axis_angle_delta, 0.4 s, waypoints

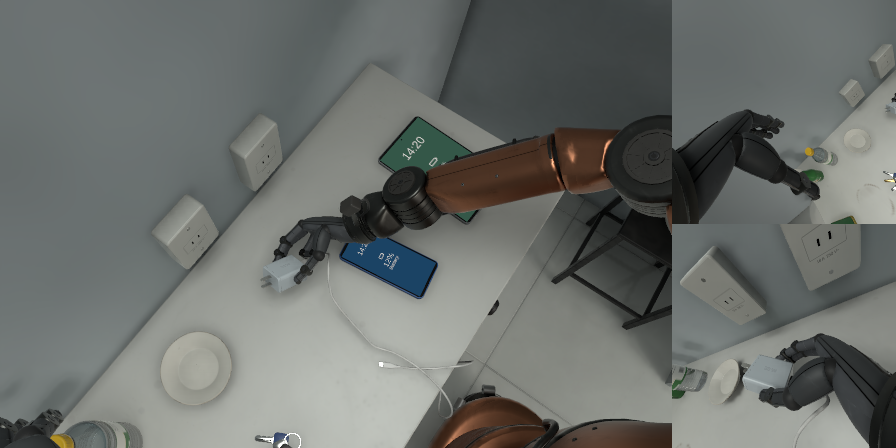R 630 -59 79, 3 96 -27, 85 -17 -50, 38, tips 12 10 105, 20 61 106, 6 61 106, -9 36 47. L 543 200 496, 0 0 -100, -100 0 0, 81, tips 13 10 103, 18 -89 104, 3 -89 105, -11 -90 102. Camera 441 96 865, 20 -30 -93, -81 -59 1

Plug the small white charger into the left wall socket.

right position: 1.1 0.1 1.9; rotation: 0.49 0.63 -0.61 21.5; gripper: 2.4; thumb: 0.4 4.0 -1.4; index: -0.2 -2.2 -0.7; middle: -0.1 -2.1 -0.8; ring: 0.0 0.0 0.0
left position: 0.0 0.0 0.0
